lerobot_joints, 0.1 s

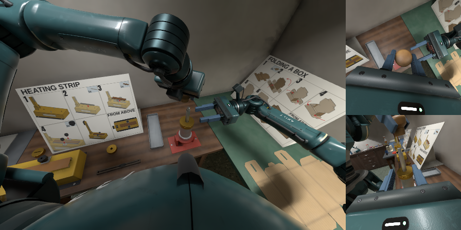R joints 49 46 -61 92 -31 67 -90, 416 -66 198, -27 96 -8, 96 27 0, 46. L joints 112 24 -91 123 -104 80 83, 409 -1 294, 54 -19 -82, -33 -94 -1, 40. Torso joints 429. Base. Head 6 48. Camera 108 8 525, 67 7 -74, 10 -99 0
{"right_j1.pos": 49.3, "right_j2.pos": 46.3, "right_j3.pos": -61.1, "right_j4.pos": 92.0, "right_j5.pos": -31.3, "right_j6.pos": 66.5, "right_j7.pos": -89.9, "right_grip.pos": 42, "left_j1.pos": 111.6, "left_j2.pos": 24.2, "left_j3.pos": -91.4, "left_j4.pos": 123.4, "left_j5.pos": -104.2, "left_j6.pos": 80.1, "left_j7.pos": 83.0, "left_grip.pos": 36, "t1.pos": 428.6, "forward.pos": 0.0, "left.pos": 0.0, "turn_left.pos": 0.0, "pan.pos": 6.0, "tilt.pos": 47.9}

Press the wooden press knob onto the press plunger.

{"right_j1.pos": 49.4, "right_j2.pos": 46.3, "right_j3.pos": -61.2, "right_j4.pos": 92.0, "right_j5.pos": -31.3, "right_j6.pos": 66.5, "right_j7.pos": -89.9, "right_grip.pos": 42, "left_j1.pos": 113.1, "left_j2.pos": 22.3, "left_j3.pos": -89.4, "left_j4.pos": 128.4, "left_j5.pos": -102.0, "left_j6.pos": 83.3, "left_j7.pos": 89.6, "left_grip.pos": 27, "t1.pos": 428.4, "forward.pos": 0.0, "left.pos": 0.1, "turn_left.pos": 0.0, "pan.pos": 6.0, "tilt.pos": 47.9}
